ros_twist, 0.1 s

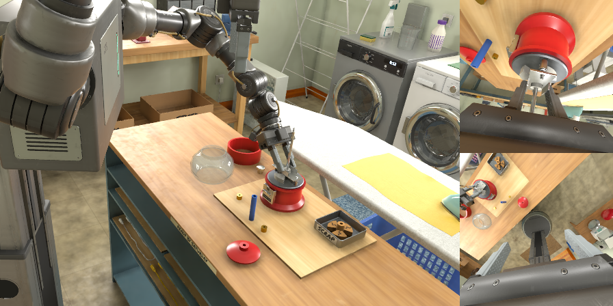R 379 -77 579, 0 0 -100, 0 -100 0, 110. L 605 275 130, 35 -61 -71, 87 50 -1, 37. Base. Camera 283 -896 828, 11 87 -49, 99 -7 8

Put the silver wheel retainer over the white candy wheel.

right_twist: {linear: {x: 0.000, y: 0.000, z: 0.000}, angular: {x: 0.00, y: 0.00, z: 0.00}}
right_gripper: {position: 0.110}
left_twist: {linear: {x: 0.000, y: 0.000, z: -0.012}, angular: {x: 0.00, y: 0.00, z: 0.00}}
left_gripper: {position: 0.032}
cmd_vel: {linear: {x: 0.000, y: 0.000}, angular: {z: 0.00}}
